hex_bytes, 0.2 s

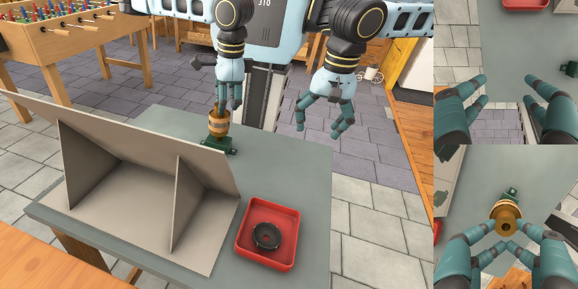R 36 315 551, 0 100 1, -11 -1 99, 24, tips 19 -20 131, 19 21 132, -19 7 127, -19 -6 126. L 241 305 456, 0 100 0, -93 0 37, 56, tips 19 36 131, 19 -37 131, -19 -36 131, -19 37 131. Base. Camera 458, 2 63 78, 100 -3 0

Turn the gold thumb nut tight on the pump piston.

81D78E80D8057E9DACEAC8008008008008118018008108038008008008008008008008008007DF800800800800800800800800800800800800800800800
